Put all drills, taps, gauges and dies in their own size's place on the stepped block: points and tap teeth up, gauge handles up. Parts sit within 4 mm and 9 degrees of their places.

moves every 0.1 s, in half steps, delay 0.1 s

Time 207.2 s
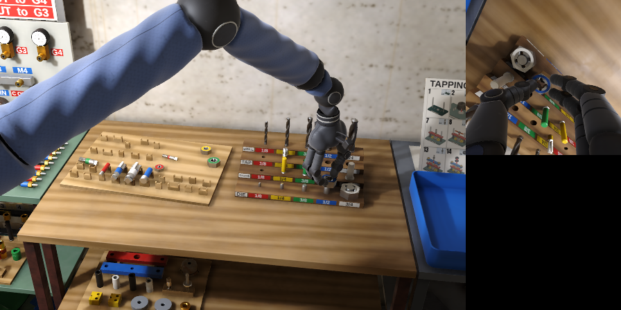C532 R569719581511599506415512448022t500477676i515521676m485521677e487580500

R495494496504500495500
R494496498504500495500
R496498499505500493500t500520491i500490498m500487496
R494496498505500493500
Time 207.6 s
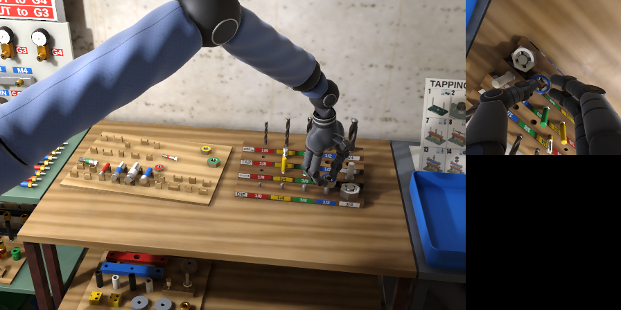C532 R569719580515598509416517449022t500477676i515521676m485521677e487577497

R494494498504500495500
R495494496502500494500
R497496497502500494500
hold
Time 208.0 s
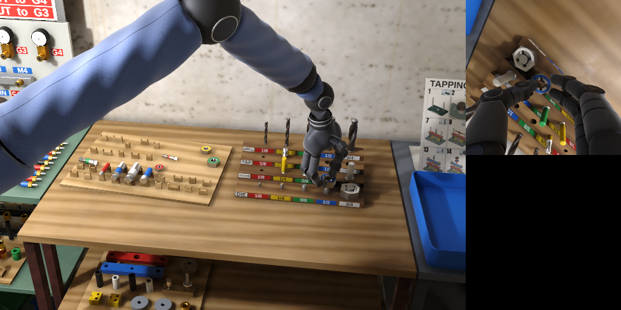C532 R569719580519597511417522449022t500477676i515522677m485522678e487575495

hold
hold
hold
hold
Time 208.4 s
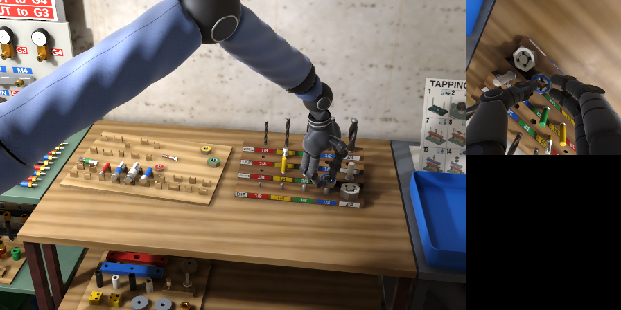C532 R569719580520597512417523449022t500477676i515522677m485522678e487575495

hold
R498498499
R498500499498502499500
R499502497
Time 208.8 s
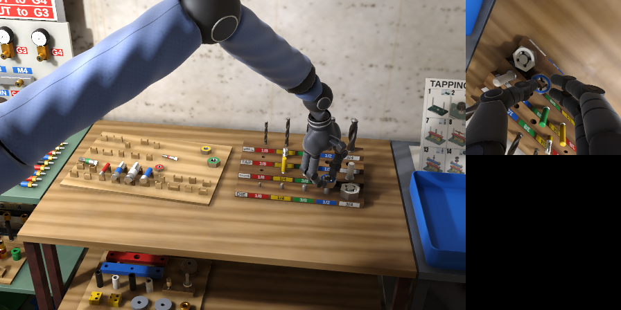C532 R569719580520597512417523450022t500477676i515522677m485522678e487575495

R498504499497500501500
R498504499
R498506499
R499510497
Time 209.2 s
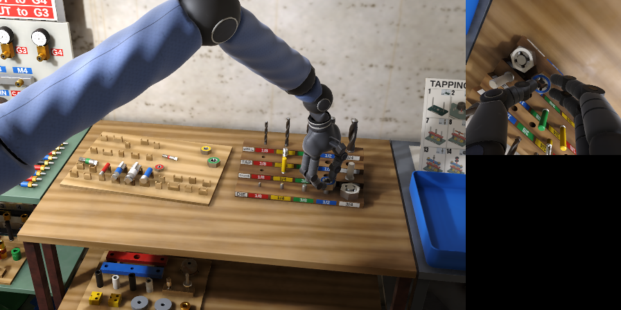C532 R569721580519598510416522450022t500477676i515522677m485522678e487576497

R499516497
R498518499
R498518499
R499510497
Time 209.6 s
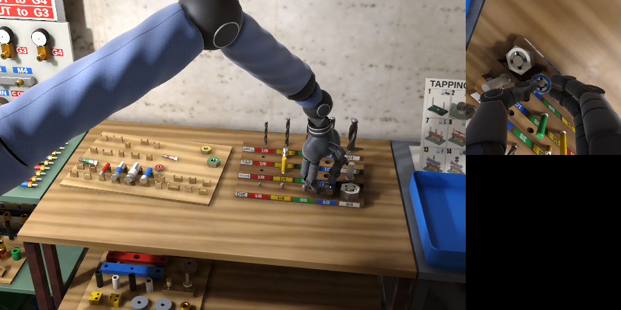C532 R569725580519598510416522450022t500477676i515522677m485522678e488579497

hold
hold
R496498499
Rt500518493i500491497m500489497
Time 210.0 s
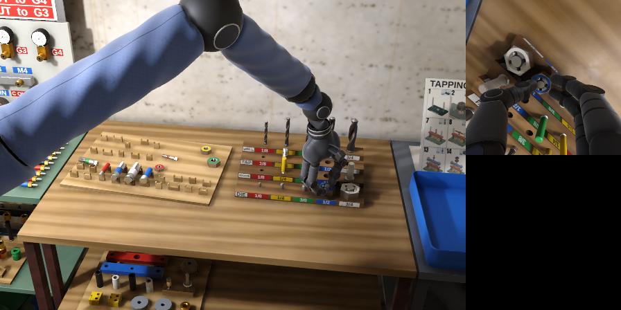C532 R569726580519598510417522449022t500477676i515522677m485522678e488579498

Rt500507497i500496499m500495499
Rt500499500i500501500m500501500
Rt500498500i500502500m500502500
Rt500497500i500504500m500504500
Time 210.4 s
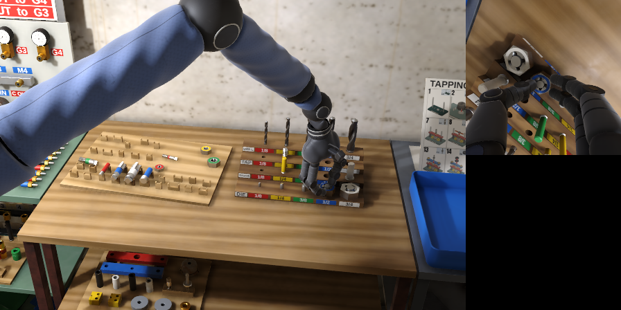C532 R568726580519598510416522449024t500476676i515522677m485522678e488579498

Rt500496500i500505500m500504500
Rt500489500i500510500m500510500
Rt500488500
Rt500492500
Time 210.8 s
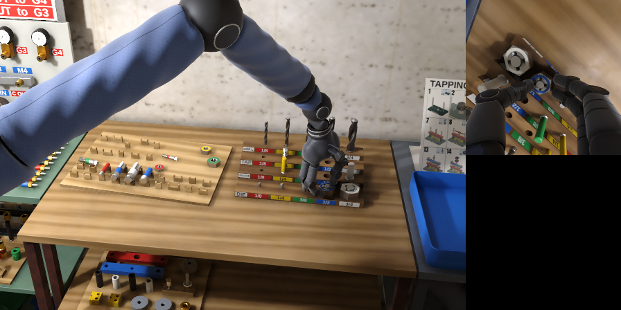C532 R568727580519598510416522449039t500468676i515530677m485530678e488579498

Rt500498501i500503501
hold
R498486499
R498470499t500501500
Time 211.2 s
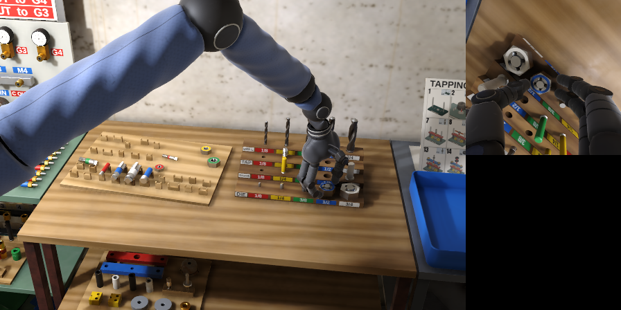C532 R568726580519598510416522449048t500464677i515534678m485534678e488579498

R499454497
R499446497
R498450499
R498462499
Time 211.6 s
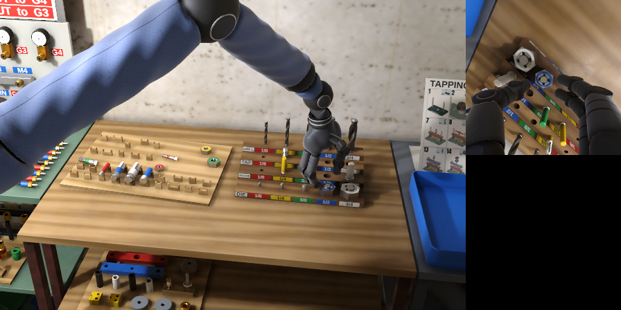C532 R569717580520598510417522450047t500464677i515534678m485534678e486575496

R498480499
R498490499
hold
hold
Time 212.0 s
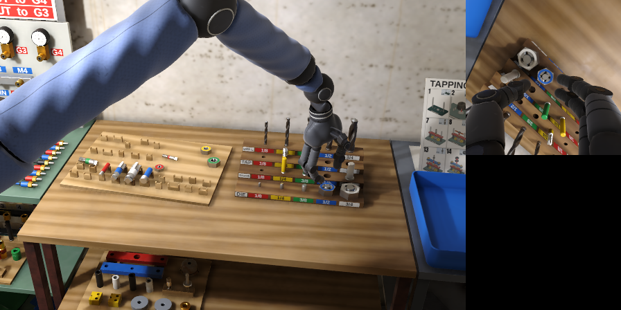C532 R569714580519598510416522450047t500464677i515534678m485534678e485572495

hold
hold
R499496497
hold
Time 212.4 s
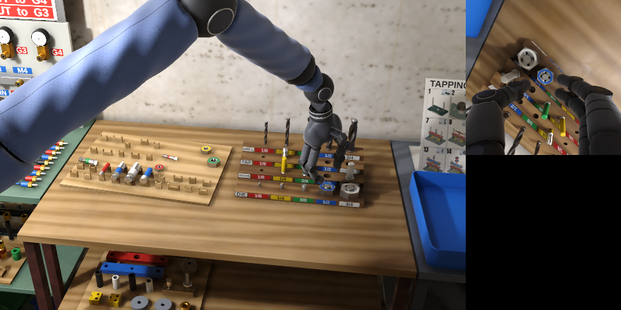C532 R568714580519598510416522450047t500464677i515534678m485534678e485572495

hold
hold
Rt500494502i500505502m500506502
Rt500478505i500522504m500523505
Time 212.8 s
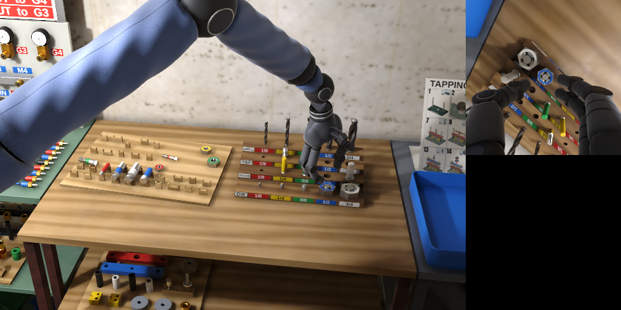C532 R569714580519598510416522450047t500464677i515534678m485534678e485572495

Rt500460504i500535503m500536504
Rt500454498i500546498m500546498
Rt500467495i500532496m500531496
Rt500483495i500520496m500521495
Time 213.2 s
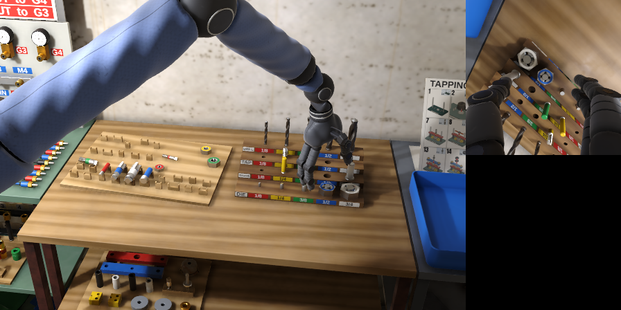C532 R569714580519598510416522450135t500419680i515577681m485577681e485572495

Rt500493498i500509498
Rm500505499
R496496499t500502500i500498500m500498500
R486490503500508500500t500511500i500488500m500488500
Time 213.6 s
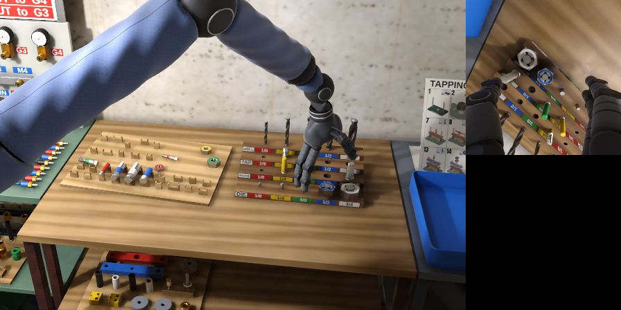C532 R569714580519598510416522450152t500408677i515590678m485591678e485572495

R470480510499518502500t500511500m500488500
R459474516499526504500t500510499i500490499m500489499
R453472521496530505500t500508499i500490499m500489499
R449472521496530505500t500506500i500489500m500488500
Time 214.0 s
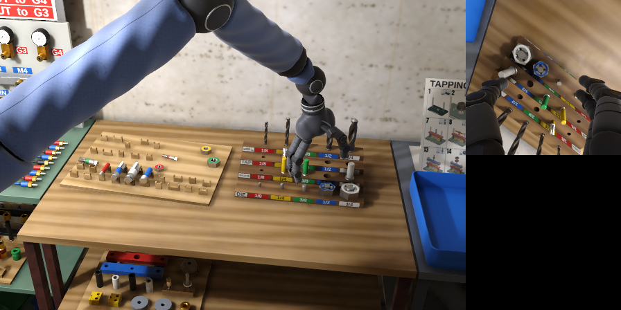C532 R562710583519598507410520462131t500422677i515576678m485575678e484570495

R449472521498530506500t500506500i500488500m500487500
R451470522500530506500t500507500i500488500m500487500
R452470520498530506500t500507500i500488500m500488500
R452470520498530506500t500508500i500488500m500487500
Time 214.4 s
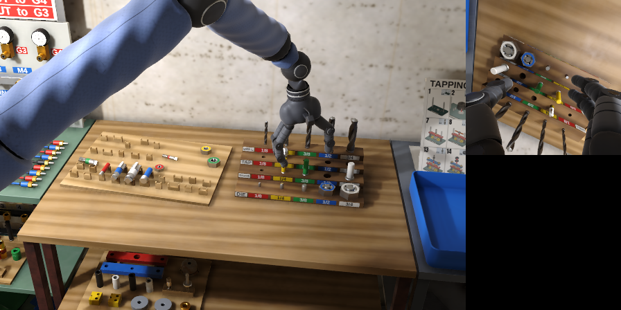C532 R552704587516599502403516484107t500430677i515561678m485559678e481568498

R452472520500532506500t500509500i500488500m500487498
R450470519500532506500t500509500i500488496m500488493
R450470519500530506500t500510499i500488490m500487486
R450470519500530504500t500510500i500487483m500488485
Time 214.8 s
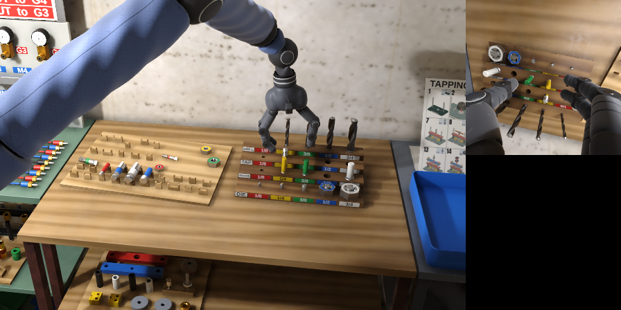C532 R541698592512599498401512507081t500441677i515545676m485543673e480567500

R452472520500530504500t500509500i500489487m500489490
R450474519500530506500t500512492i500490492m500490495
R449478521502532507500t500512488i500490498m500491499
R447480520502534505500t500512484i500489499m500489500
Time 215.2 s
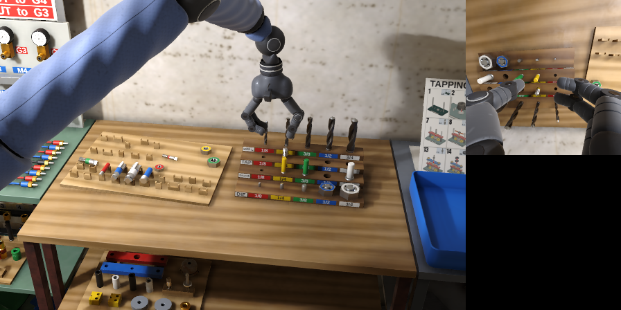C532 R530693597508600497405508529052t500455673i515531661m485528660e479567501

R447482520500534504500t500511489i500495500m500495500
R445484520500532504500t500509494i500495500m500495500
R445488522503532503500t500507498i500496500
R445494522503534503500t500505500
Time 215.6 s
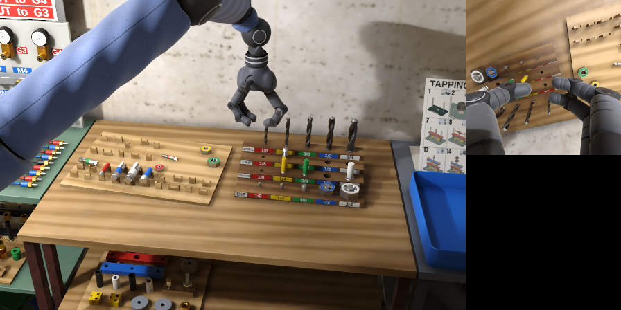C532 R519690602504600497415505552030t500469659i515522660m485521660e480569502

R447496520503534503500t500505500
R447500520501534503500t500507500i500499500
R445502520501534503500
R445506522501534503500t500501500
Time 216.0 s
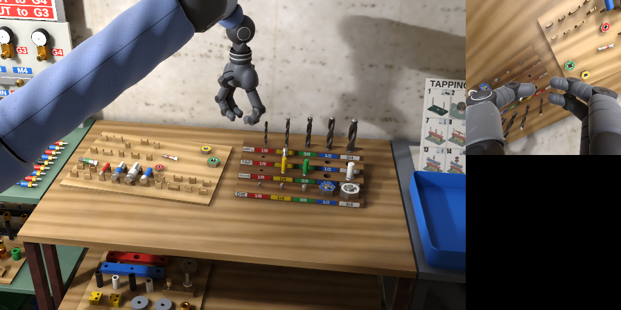C532 R507690607502600498431503572021t500476659i515519660m485519660e481572503

R445510520504534501500t500501499i500497499m500498499
R448512518502532501500i500499500m500499500
R448514518502532501500t500503499i500498499m500498499
R448518518502532501500t500502500i500501500m500501500e499532530
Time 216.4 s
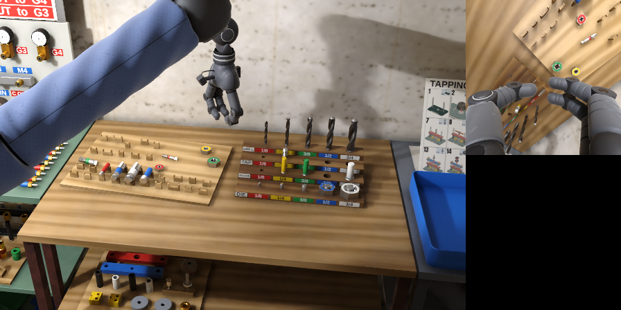C532 R496693612501600499451502587018t500478658i515518660m485518660e483578505

R450520519502530501500t500501501e488514532
R450524517502530501500e486516535
R451526515502530501500e494530532
R453526516502530501500
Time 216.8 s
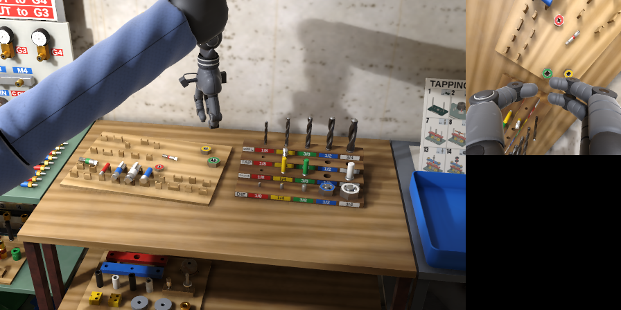C532 R485698617501600499473501596017t500479659i515519660m485519660e482580509

R455526517500530500500
R453528516500528500500
R452528518500528500500e486524537
R450526517502530501500e482516536
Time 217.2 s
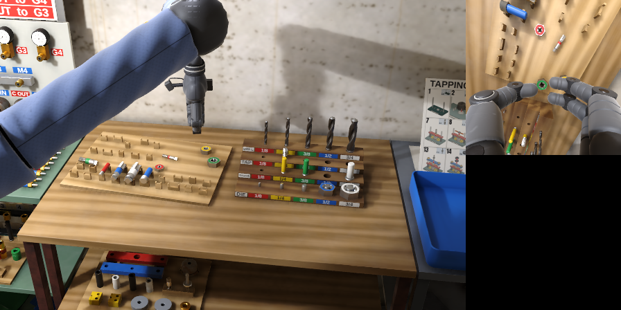C532 R475705622501600499495501600017t500479659i515519660m485519660e482588515

R453524516502530501500
R454526514500528500500
R455528517500528500500e490544537
R452528518502530501500e481526538
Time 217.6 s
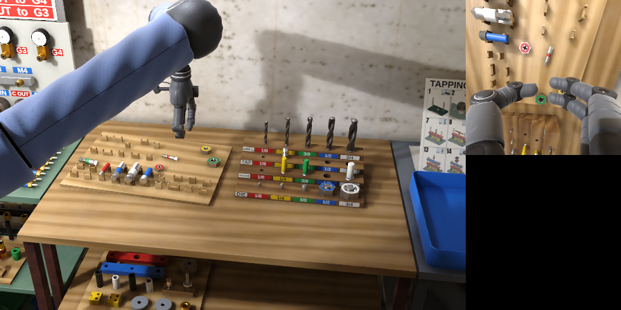C532 R465711626501600499517501599017t500479659i515519660m485519660e479592521

R453528516502530501500e484532537
R456530515500526500500e489546534
R461536513500524500500e494558532
R473536509502518501500
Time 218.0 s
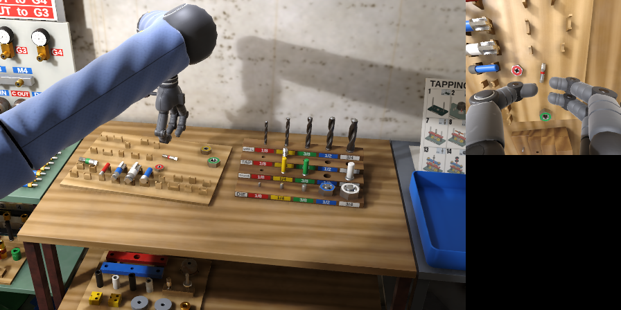C532 R455719630501600499537501593017t500479659i515519660m485519660e477598527

R486534503502510501500
R494518498
R497506497
hold
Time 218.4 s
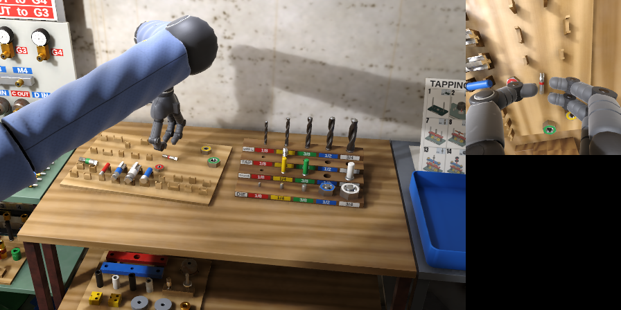C532 R452726631500600499543500590017t500479659i515519660m485519660e477605530

hold
hold
hold
R500496496
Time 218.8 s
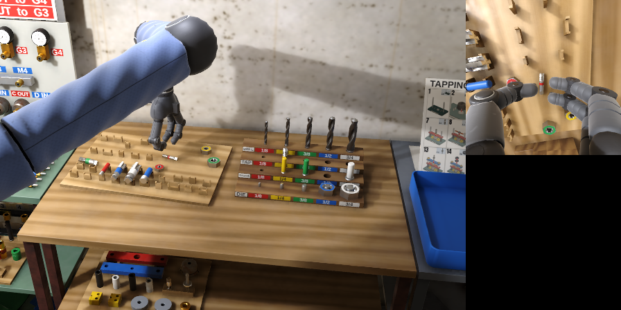C532 R452725632500600500543500590017t500479659i515519660m485519660e477605530

R502496494
hold
hold
hold
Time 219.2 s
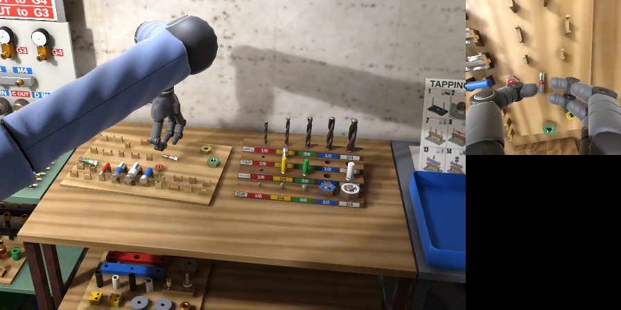C532 R453725631500600500543500590017t500479659i515519660m485519660e477605530

hold
hold
hold
R498510495501498503500
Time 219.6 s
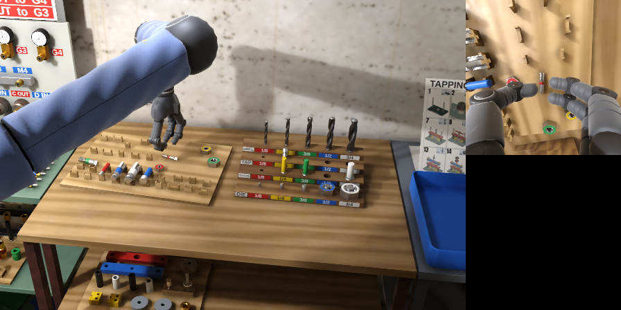C532 R453726631500600500543500590017t500479659i515519660m485519660e477605530

R498524493
R498532495501498503500
R500532496
R499526497
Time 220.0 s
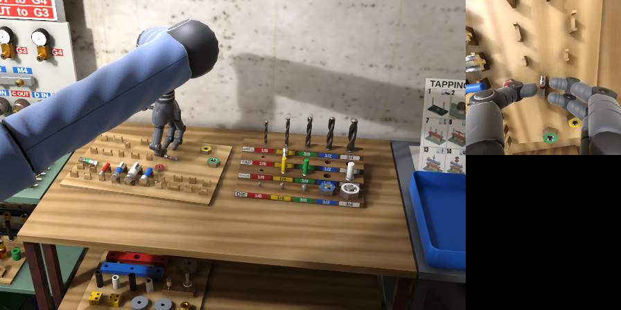C532 R452731631499600500542501591017t500479659i515519660m485519660e477607530

R499518497
R500508496
hold
hold
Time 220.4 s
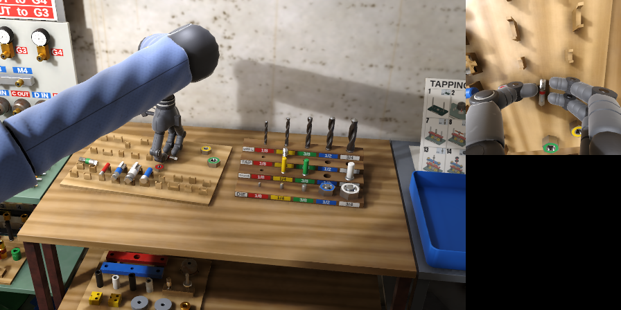C532 R452736631499600500542501591017t500479659i515519660m485519660e478609531

hold
Rt500505500i500496500m500496500
Rm500495500
Rt500505500i500495500m500495500
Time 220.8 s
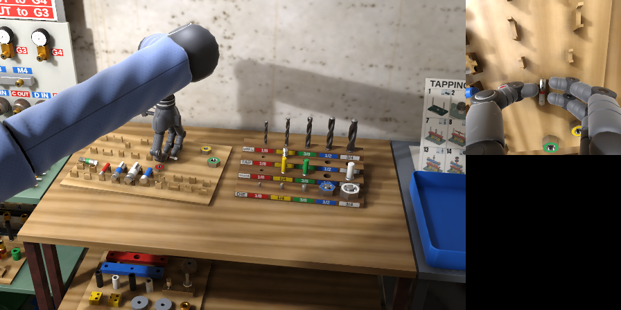C532 R452735631499600500542501591013t500482659i515517660m485517660e478609530

Rt500504500i500495500m500495500
Rt500503500i500495500m500495500
Rt500504500i500495500m500495500
Rt500499500i500499501m500500499
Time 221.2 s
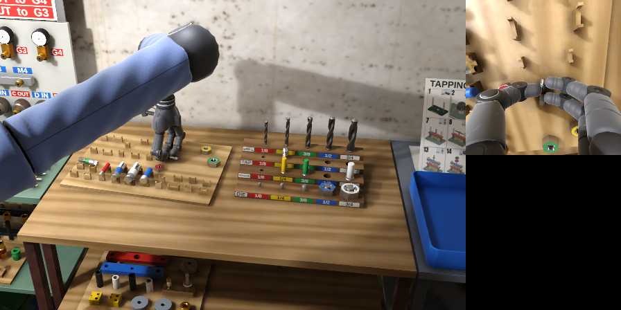C532 R452735631499600500542501591004t500486659i515512660m485512660e478609530

Rt500503497i500499499m500498498
Rt500506495i500496497m500496497
Rt500509494i500494496m500494497
Rt500508495m500493497
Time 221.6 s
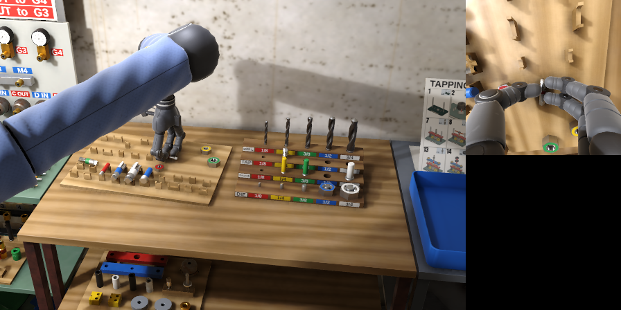C532 R452735631499600500542501591004t500486659i515511660m485512660e478609530

Rt500509495
hold
hold
R499482497
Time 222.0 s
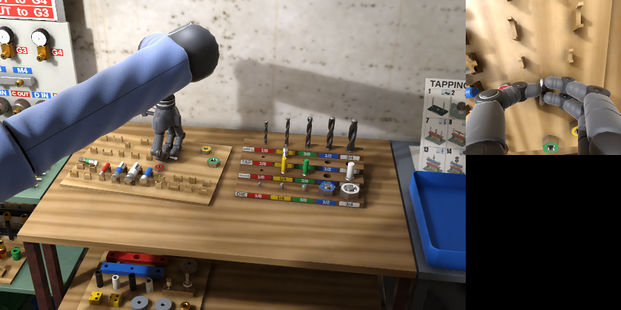C532 R452735631499600500542501591003t500486659i515511660m485512660e478609530

R501462496500496500500
R506442496501486498500
R514432492500472494500
R523444490501452487500
